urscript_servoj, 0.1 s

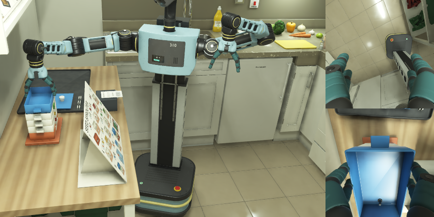R joints 80 61 -56 59 -108 109 62, 510 -525 198, -1 0 -100, -37 93 0, 107, tips 19 -60 131, 19 63 132, -19 62 131, -19 -62 132. L joints 34 109 8 132 -47 108 -50, 260 309 325, 0 0 -100, -8 -100 0, 112, tips 19 66 131, 19 -66 131, -19 -66 131, -19 66 131. Torso joints 703. Base. Camera 1803 262 927, -86 -14 -49, -18 98 4
servoj([1.3934, 1.0618, -0.9717, 1.0241, -1.8887, 1.9025, 1.0768]) # right
rq_move(11) # right
set_thumb([0.019, -0.060, 0.131]) # right
set_index([0.019, 0.063, 0.132]) # right
set_middle([-0.019, 0.062, 0.131]) # right
set_ring([-0.019, -0.062, 0.132]) # right
servoj([0.5897, 1.9083, 0.1354, 2.3084, -0.8266, 1.8783, -0.8759]) # left
rq_move(0) # left
set_thumb([0.019, 0.066, 0.131]) # left
set_index([0.019, -0.066, 0.131]) # left
set_middle([-0.019, -0.066, 0.131]) # left
set_ring([-0.019, 0.066, 0.131]) # left
set_torso([0.703])
set_base([0.000, 0.000, 0.0000])

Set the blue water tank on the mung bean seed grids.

servoj([1.3933, 1.0592, -0.9719, 1.0189, -1.8892, 1.8992, 1.0745]) # right
rq_move(46) # right
set_thumb([0.019, -0.043, 0.134]) # right
set_index([0.019, 0.038, 0.136]) # right
set_middle([-0.019, 0.035, 0.135]) # right
set_ring([-0.019, -0.040, 0.136]) # right
servoj([0.5911, 1.9076, 0.1344, 2.3087, -0.8271, 1.8788, -0.8758]) # left
set_base([0.000, 0.000, -0.0001])
